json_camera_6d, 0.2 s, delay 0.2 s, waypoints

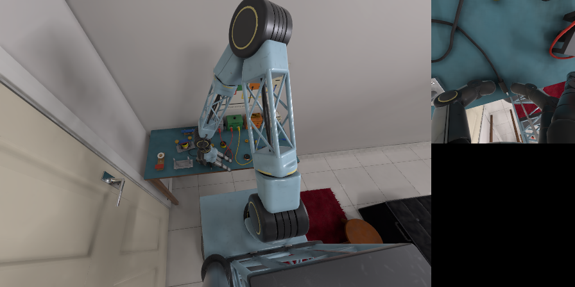R -33 133 942, 12 58 80, 98 8 -20, 28, tips 0 -27 158, 30 125 157, 0 24 160, -30 125 157. Camera 1665, 0 -56 -83
{"arm": {"position": [-0.033, 0.133, 0.942], "rotation": [0.178, -0.808, 0.562, 0.977, 0.077, -0.200], "gripper": 0.028, "thumb": [0.000, -0.027, 0.158], "index": [0.030, 0.125, 0.157], "middle": [0.000, 0.024, 0.160], "ring": [-0.030, 0.125, 0.157]}}

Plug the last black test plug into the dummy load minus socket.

{"arm": {"position": [-0.033, 0.137, 0.948], "rotation": [0.167, -0.814, 0.557, 0.979, 0.069, -0.193], "gripper": 0.028, "thumb": [0.000, -0.026, 0.158], "index": [0.030, 0.124, 0.157], "middle": [0.000, 0.025, 0.159], "ring": [-0.030, 0.125, 0.156]}}
